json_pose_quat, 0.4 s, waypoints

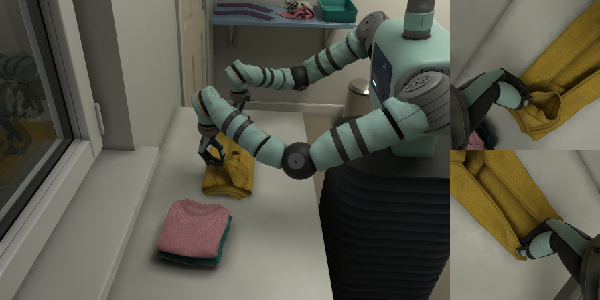R 455 -124 837, -66 -1 -75, 75 0 -66, 0, tips 12 32 105, 16 42 105, 3 39 106. L 530 91 856, -64 0 -77, -77 0 64, 0, tips 13 -37 102, 18 -47 104, 3 -46 103. Base. Camera 450 1002 1542, 6 -81 -58, -100 -8 1
{"right": {"position": [0.455, -0.124, 0.837], "rotation": [0.249, -0.660, -0.662, 0.254], "gripper": 0.000, "thumb": [0.012, 0.032, 0.105], "index": [0.016, 0.042, 0.105], "middle": [0.003, 0.039, 0.106]}, "left": {"position": [0.530, 0.091, 0.856], "rotation": [0.242, 0.665, -0.664, -0.241], "gripper": 0.000, "thumb": [0.013, -0.037, 0.102], "index": [0.018, -0.047, 0.104], "middle": [0.003, -0.046, 0.103]}, "base": [0.000, 0.000, 0.000]}

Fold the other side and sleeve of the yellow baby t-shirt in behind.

{"right": {"position": [0.457, -0.124, 0.834], "rotation": [0.267, -0.653, -0.656, 0.270], "thumb": [0.015, 0.052, 0.097], "index": [0.016, 0.030, 0.100], "middle": [0.004, 0.032, 0.102]}, "left": {"position": [0.533, 0.090, 0.849], "rotation": [0.266, 0.656, -0.655, -0.264], "thumb": [0.014, -0.046, 0.099], "index": [0.017, -0.039, 0.101], "middle": [0.004, -0.045, 0.103]}}
